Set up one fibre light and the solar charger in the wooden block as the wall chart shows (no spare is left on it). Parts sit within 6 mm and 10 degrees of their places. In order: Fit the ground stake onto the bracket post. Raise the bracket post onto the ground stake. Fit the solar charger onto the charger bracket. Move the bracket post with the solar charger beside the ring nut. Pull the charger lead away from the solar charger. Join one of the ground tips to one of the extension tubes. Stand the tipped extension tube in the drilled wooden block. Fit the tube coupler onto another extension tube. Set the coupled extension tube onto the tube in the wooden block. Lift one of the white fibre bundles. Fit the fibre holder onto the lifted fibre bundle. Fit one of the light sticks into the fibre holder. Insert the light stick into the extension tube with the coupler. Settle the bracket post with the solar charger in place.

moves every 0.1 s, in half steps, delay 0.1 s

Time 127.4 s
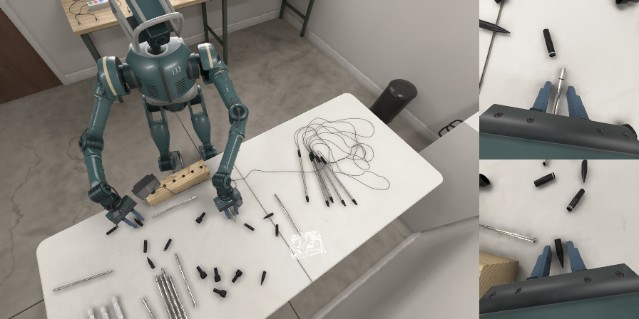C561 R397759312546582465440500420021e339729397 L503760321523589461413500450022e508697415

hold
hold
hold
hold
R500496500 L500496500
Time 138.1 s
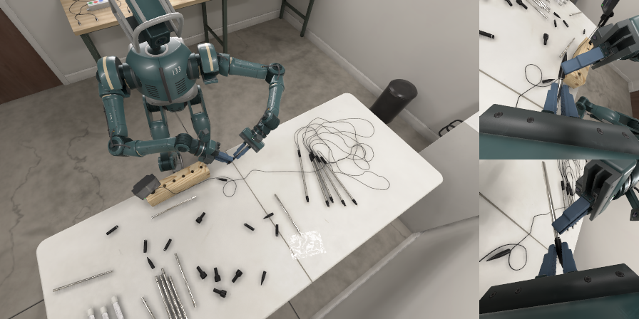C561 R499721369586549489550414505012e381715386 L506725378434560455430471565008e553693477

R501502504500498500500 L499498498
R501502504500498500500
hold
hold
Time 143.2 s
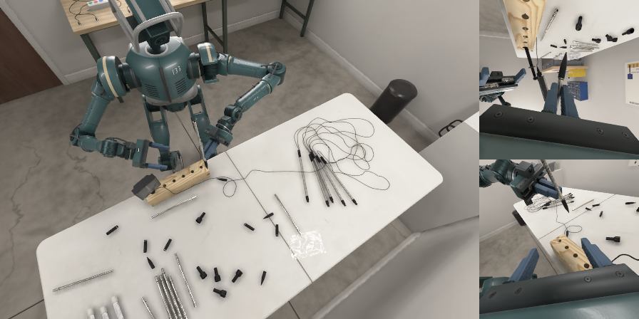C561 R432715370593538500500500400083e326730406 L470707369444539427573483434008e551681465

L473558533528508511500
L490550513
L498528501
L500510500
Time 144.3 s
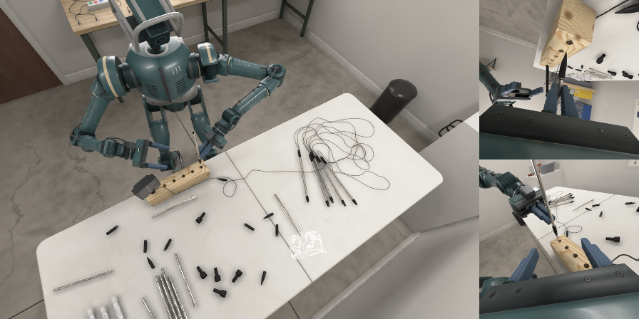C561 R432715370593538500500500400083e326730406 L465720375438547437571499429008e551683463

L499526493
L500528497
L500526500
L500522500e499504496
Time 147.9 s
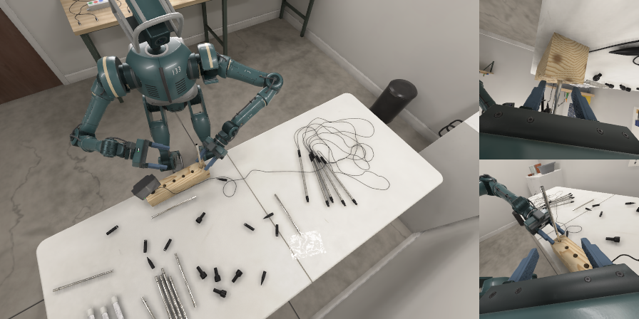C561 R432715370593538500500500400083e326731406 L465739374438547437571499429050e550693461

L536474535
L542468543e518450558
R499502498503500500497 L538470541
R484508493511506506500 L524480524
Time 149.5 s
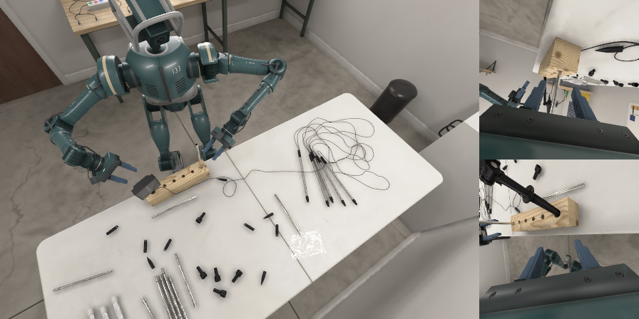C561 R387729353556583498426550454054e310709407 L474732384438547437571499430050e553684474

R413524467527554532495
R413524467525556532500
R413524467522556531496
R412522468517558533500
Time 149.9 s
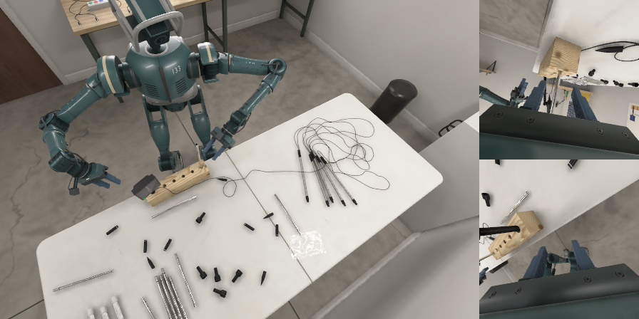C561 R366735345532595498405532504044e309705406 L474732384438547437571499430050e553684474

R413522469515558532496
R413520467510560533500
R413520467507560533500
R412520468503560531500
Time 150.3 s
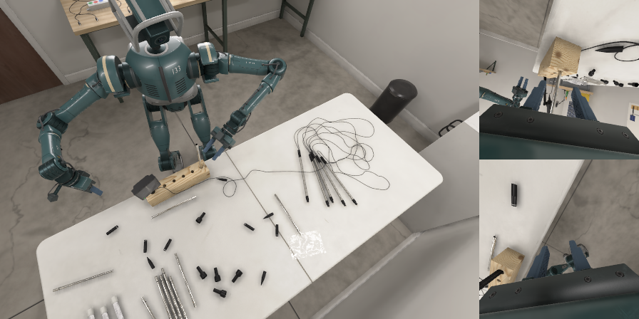C561 R350739339511599498410511542040e310703404 L474732384438547437571499430050e553684474

R412520468499560533500
R413520467496560532500
R416518467492560531500
R414518468488560532500
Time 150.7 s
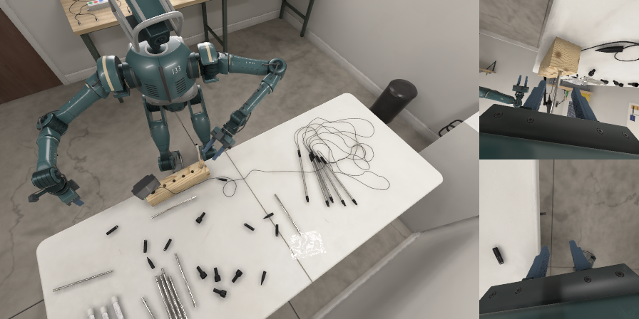C561 R328743332484599498442492581040e312702402 L474732384438547437571499430050e553684474

R413518467485558531500
R419516467484552530500
R428514472481546527500
R442512479483538523500
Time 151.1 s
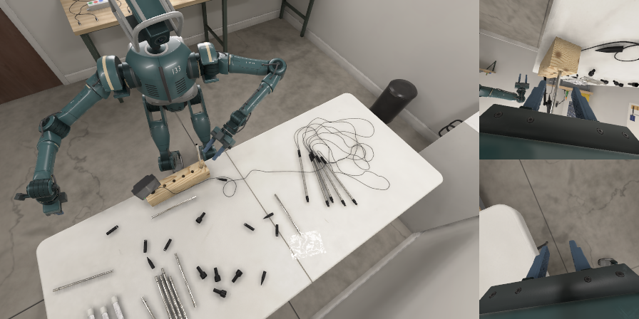C561 R312746326465594498476493597040e315703399 L474732384438547437571499430050e553684474

R455508481486530517500
R475504490492516509500
hold
hold
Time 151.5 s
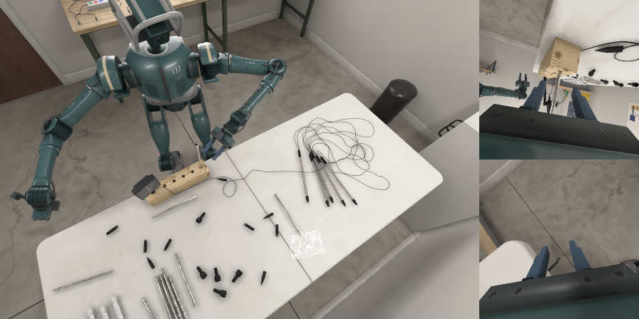C561 R304748323455589498495500600040e317703398 L474732384438547437571499430050e553684474

hold
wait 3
B503498503
B512493511
B524486523
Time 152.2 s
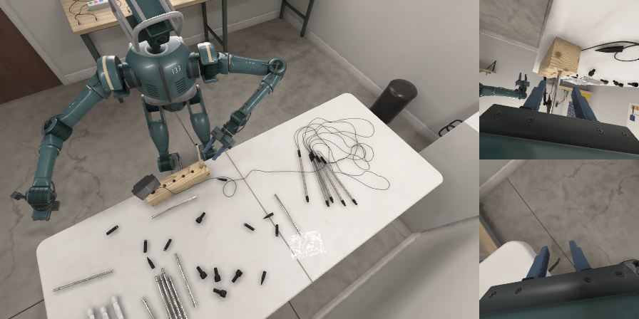C561 R306748320455589497493500600040e318703395 L475732383439547436572499431050e553684474

B536479534
B545473543
B551470548
B552470548
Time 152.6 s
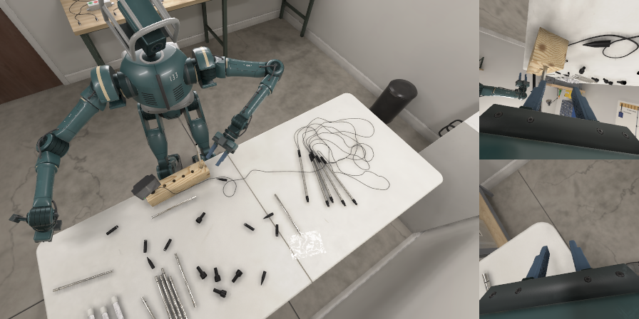C561 R321748288456589492481500598040e324703363 L481732370447547429580499440050e548684470

B550472546
B542476540
B532481531
B521487521
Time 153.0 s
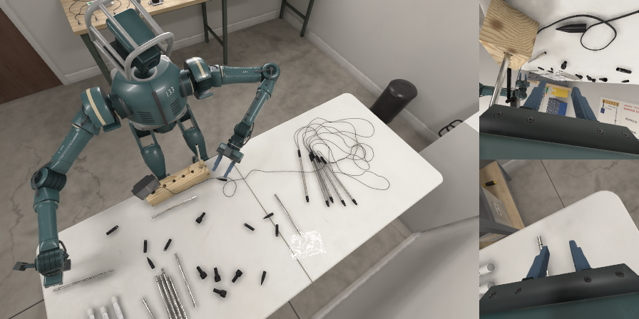C561 R338748258457589487471500596040e334703332 L489732358455547424586499449050e543684465

B509495509
hold
hold
hold
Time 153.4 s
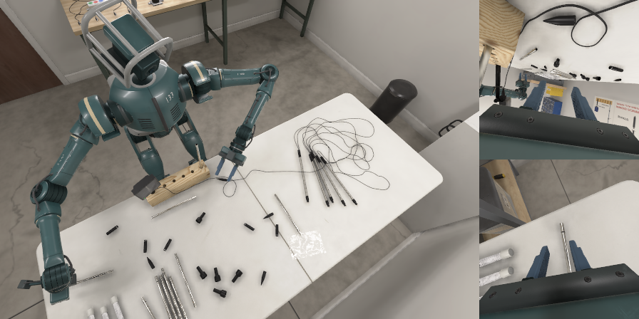C561 R343748253457589486468500595040e335703328 L491732356457547423587499451050e543684464

hold
hold
hold
R502500499 L513500500494506490500
R500500497 L526500499486514478500
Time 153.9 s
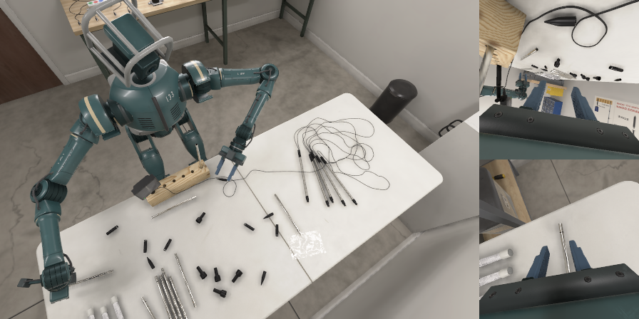C561 R343748253457589486468500595040e335703328 L492732356457547423586496450050e543684465

L537500497481520469500
L546502498477524461497
L553502497474528454500
L558502497470532450500
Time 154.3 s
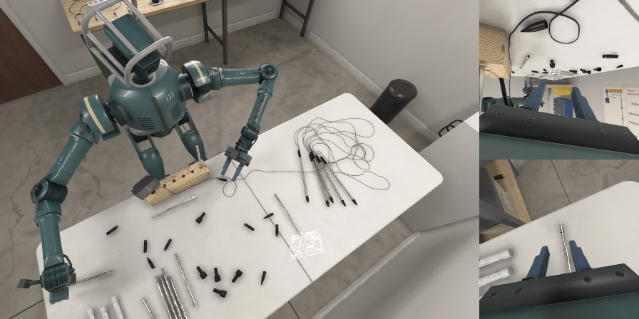C561 R343748252457589486468500595040e336703328 L500733355457547423574470440047e542688468

L560500496468534448500
L560500496470532447500
L560500493470532447500
L558502487470532447497
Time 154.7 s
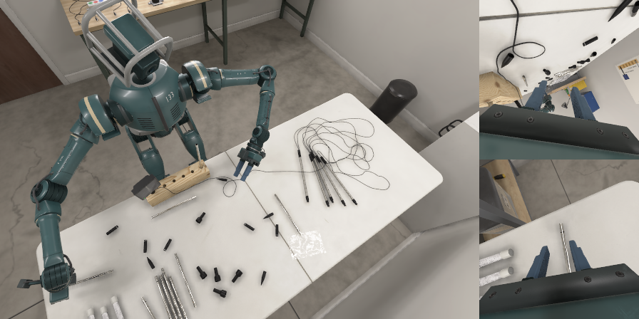C561 R343748252457589486468500595040e336703328 L514733355457547423536431438047e541691470

L551504477473528444500e503506479
L546506468479524442496e505500469
L533506459488520437500e507490459
L521508453494516434500e507486449
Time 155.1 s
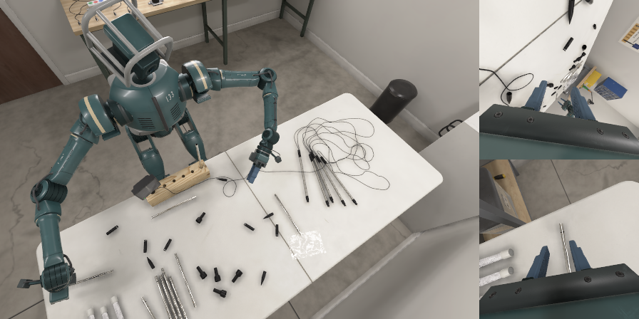C561 R343748252457589486468500595040e336703328 L523734350462552423497416445047e542692464

R502500499 L509506450498516433500e506478439
L501506449502516432500
L496506443507520428500
L493506440511520430500
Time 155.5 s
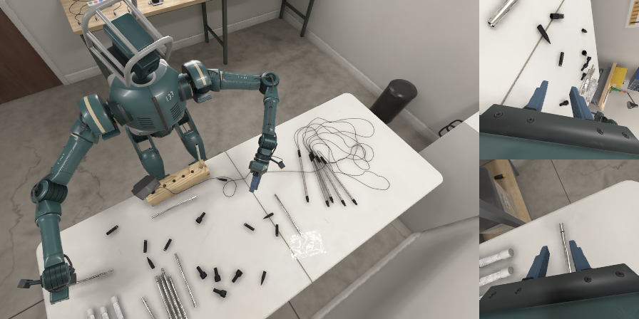C561 R343748252457589486468500595040e336703328 L524735337484568428444434450043e543687450

L491508431521502442500
L490508424527480455497
L488506415531468460500
L487506411534462457500
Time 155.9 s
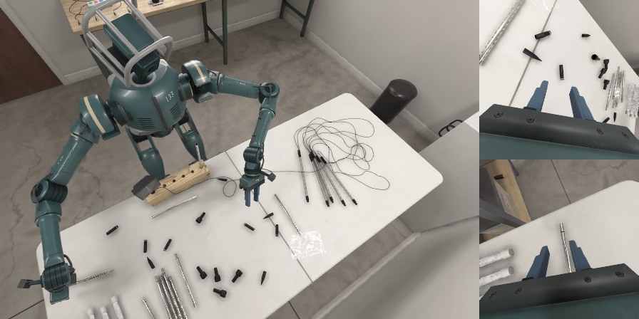C561 R343748252457589486468500595040e336703328 L523737323512580441430464438040e536682422

L489520423533464459500
L490538443528468465500
L494552468517480477500e424520421
L497554490e468524469
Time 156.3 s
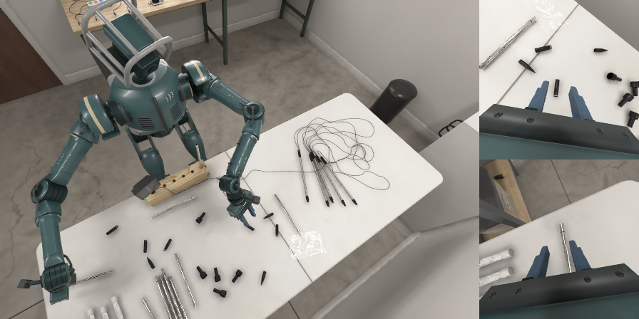C561 R343748252457589486468500595040e336703328 L520742308546582466443498418040e517682396

L501536502e493516495
L500516503
hold
hold
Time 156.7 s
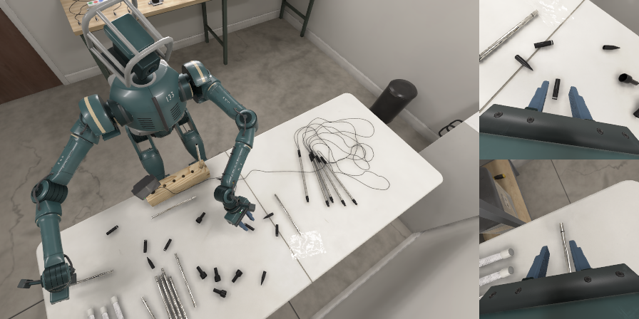C561 R343748252457589486468500595040e336704328 L520748308548582467444500417040e516684395

hold
hold
hold
R490512503500502500500 L504514499
R481526506500504500500 L506530498500498500500
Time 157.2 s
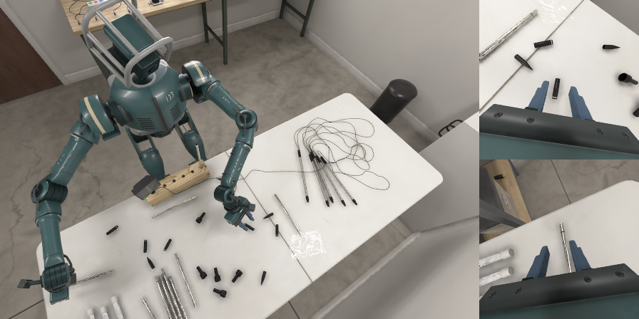C561 R342750253457589486469500595040e335704328 L521750308548582467444500417040e516685395

R477540504500506500500 L506542498500496500500
R480548504500506500500 L506548498
R487548503 L504546499
R496538501 L500536500
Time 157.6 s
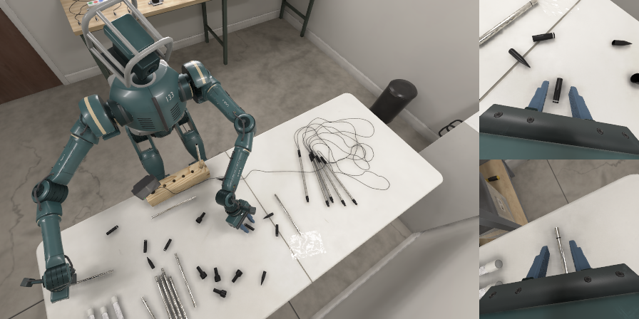C561 R338758253456589488472500596040e334707329 L522758307548582468445500417040e514690394

R500522500 L500518500
L500514500
hold
hold
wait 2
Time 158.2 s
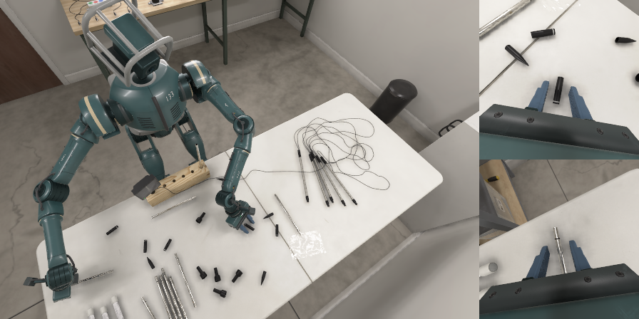C561 R338759253456589487472501596040e335707329 L522759307549581467445500417040e514691393

hold
R500508500 L500508500
R500502500503498500460 L498504501503500503460
R500500500 L498502501
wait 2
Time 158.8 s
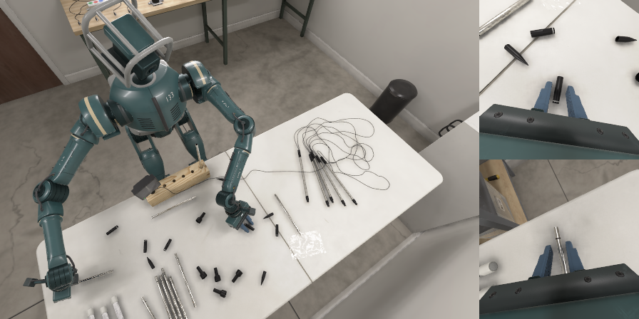C561 R338759253456589487471500596013e334707329 L521759307548582468445500417015e514691394

hold
hold
R500496500 L501498502
R502474499 L501474502
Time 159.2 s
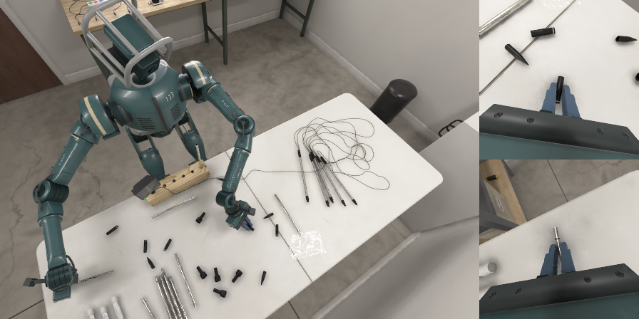C561 R338758253456589487472499596008e334707330 L521759308548582468445500417012e514691394

R502450499500498500500 L499444498
R508432501505486496500e493488501 L484416500498512507500e523448517
R518428506513472494500e490472498 L469402503496526514500
R537434513522454492500 L444394509494542524500
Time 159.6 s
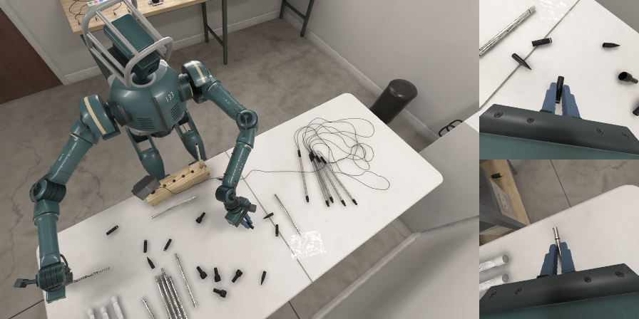C561 R340746254460591487462496592008e333703329 L518743308541584463438496422012e519681398

R554442517525440489500 L418394512489554530500
R562456520525434486500 L404394514485560531500
R562460520522436486500 L401394517482560528500
R564462519520434486500 L401390517479560528500
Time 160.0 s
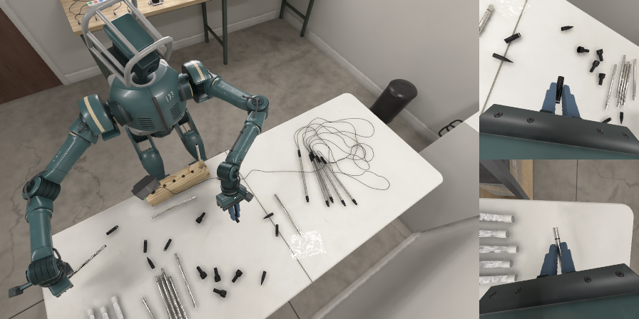C561 R354735258476596488420487559008e332698328 L497718311499583444413471459012e528675409

R567462519520434486500 L399388518475558529500e523492536
R564462519515434487500 L402390518471556528500
R564462519511432485500 L402388518468556527500
R564464519508434485500 L411396519468550525500
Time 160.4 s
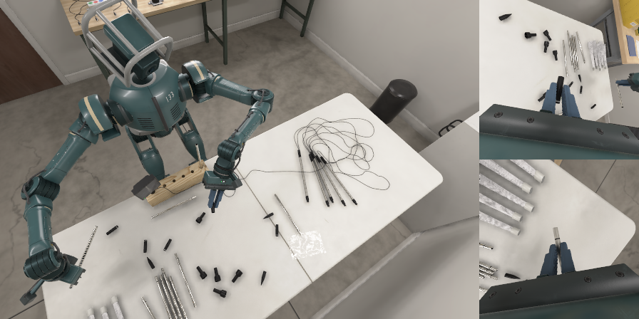C561 R366727262490599489402492519008e334696327 L479697315464568436412453499012e532675415

R565464520508432485500 L421404518469544522500
R565462520505432485500 L436422515473534518500e499516496
R565460520501432483500e506480495 L449440512479526515500e496510493
R564460519498432483500e508478493 L471466506488516508500
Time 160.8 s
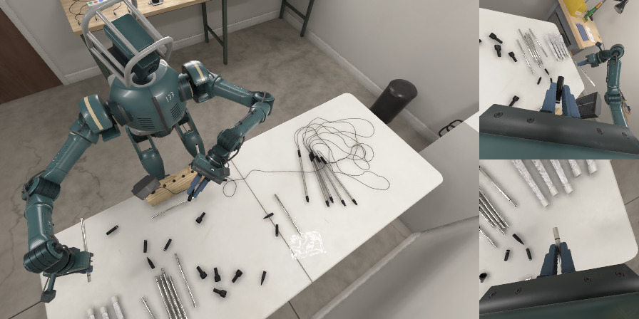C561 R381719266506599491405503468008e336693326 L464679318439549437423445531012e532678414

R562460520497434484500 L491490502
R565462520494432484500
R565462520491434484500
R564460519487434482500
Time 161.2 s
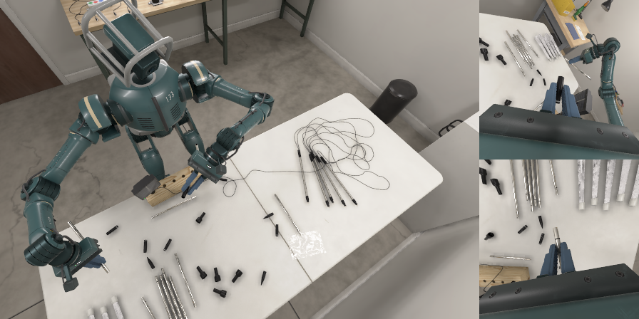C561 R396710271523597494437510423008e339691324 L463678318437548438424445534012e532679413

R564460519484434482500
R562460520484436482500
R564460519483438483500
R564458519479438481500
